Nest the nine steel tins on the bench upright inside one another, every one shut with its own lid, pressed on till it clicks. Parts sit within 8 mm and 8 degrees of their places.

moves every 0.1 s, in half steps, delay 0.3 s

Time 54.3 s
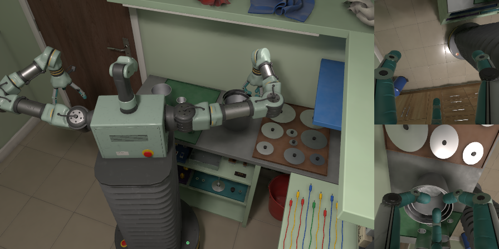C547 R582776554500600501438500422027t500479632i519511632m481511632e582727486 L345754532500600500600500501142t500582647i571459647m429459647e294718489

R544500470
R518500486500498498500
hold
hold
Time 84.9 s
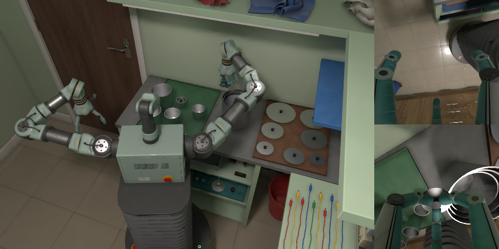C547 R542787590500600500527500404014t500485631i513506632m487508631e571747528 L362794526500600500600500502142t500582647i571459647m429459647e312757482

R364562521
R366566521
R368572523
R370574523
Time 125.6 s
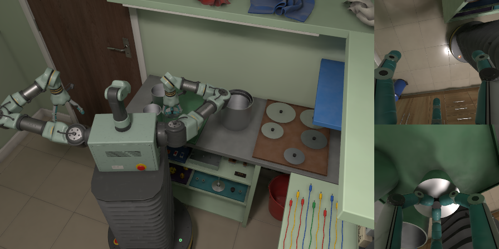C547 R469815561500600500510500400012t500486631i513507631m488507631e535774547 L332785536500600500600500502142t500582647i571459647m429459647e283749492

hold
R502512498t500512493i483491488m516491488
R502504498
R502496498
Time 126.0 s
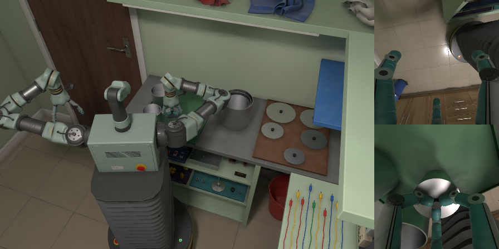C547 R468815561500600501510501400012t500485630i513507630m488506630e535775546 L332785536500600500600500502142t500582647i571459647m429459647e283749492

R502488498
R502476500
R504460502500502500500
R506440508500508500500e502452506
R510422514500514500500e502436506
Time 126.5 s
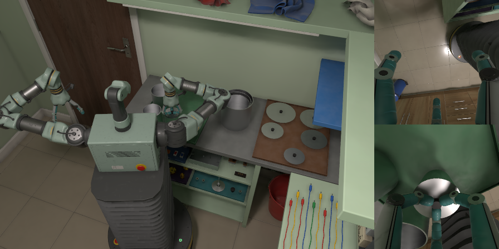C547 R468815561500600500510500400012t500485630i513507630m488506630e535774547 L332785536500600500600500502142t500582647i571459647m429459647e283749492

R510400526500522500500
R508388536500526500500
R496384542500530500500
R482392544500530500500
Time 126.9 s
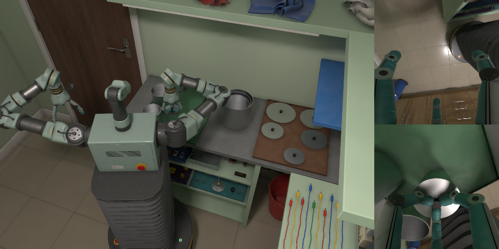C547 R469808563500600500507500400012t500485631i512507631m488506631e535769547 L332785536500600500600500502142t500582647i571459647m429459647e283748492

R464408540500530500500e454424526
R448424534502528500500e442434529
R430442523502528500500
R416460511502526500500
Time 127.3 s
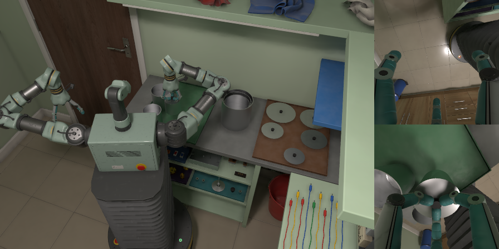C547 R469791569500600500492500400012t500485631i512507631m488506631e532756550 L332785536500600500600500502142t500582647i571459647m429459647e283749492

R408482493500526500500e422482537
R406500475500526500500
R412514457500526500500
R422524447500524502500
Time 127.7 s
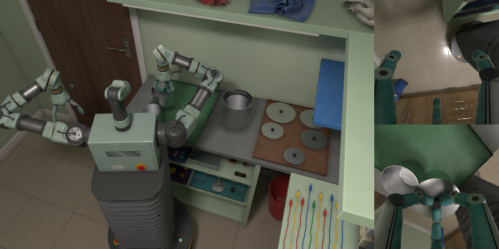C547 R459781574500600500477500403012t500485631i512507631m488506631e522747555 L332785536500600500600500502142t500582647i571459647m429459647e283749492

R442526447500518502500
R460524456500512502500
R478514470
hold
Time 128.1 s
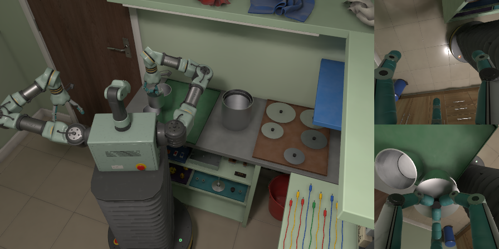C547 R445783569500600500464500407012t500485631i512507631m488506631e510748560 L332785536500600500600500502142t500582647i571459647m429459647e283748492

hold
hold
hold
R500506496
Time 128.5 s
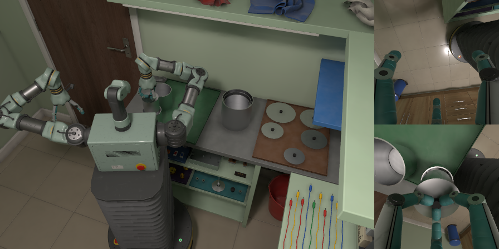C547 R440786564500600500459500409012t500485631i512507631m488506631e506752562 L332785536500600500600500502142t500582647i571459647m429459647e283748492

R500520496
R500536496
R500548496
R502556498
R502562496
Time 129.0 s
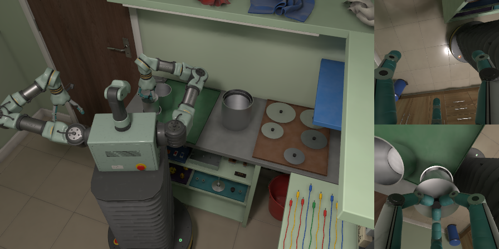C547 R439788563500600500459500409012t500485631i512507631m488506631e505753562 L332785536500600500600500502142t500582647i571459647m429459647e283748492

R502566498
R502568498
R502568498
R502566498
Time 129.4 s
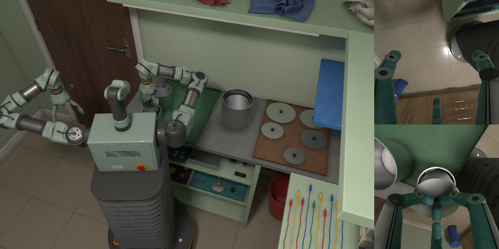C547 R439796563500600500459500409012t500485631i512507631m488506631e506759562 L332785536500600500600500502142t500582647i571459647m429459647e283748492

R502558498
R502550498t500509495i487492491m513493491
Rt500503498i495497497m505497497
Rt500499500i500501500m499500500
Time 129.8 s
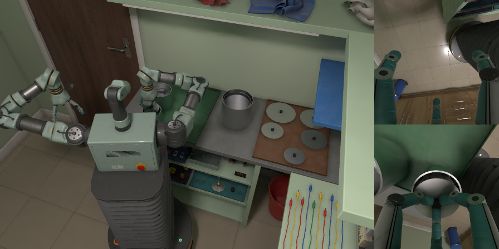C547 R439807563500600500459500409012t500485631i512507631m488506631e507767562 L332785536500600500600500502142t500582647i571459647m429459647e283748492

R502498498t500498500i501501500m498501500
Rt500497499i502501499m498501499
Rt500497499i502501499m498501499
Ri502501499m498501499
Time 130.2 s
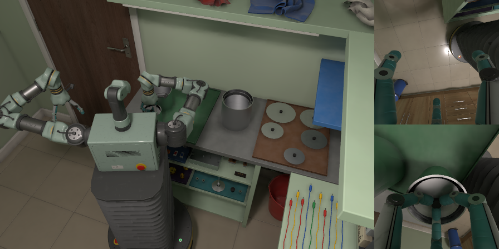C547 R439814563500600500459500409014t500484631i513507631m487507631e507772561 L332785536500600500600500502142t500582647i571459647m429459647e283748492

Rt500499500m499501500
Rt500499501i501501501m498502501
R502486496t500498501i502502501m497502501
R504466498t500498502i502502502m497502502
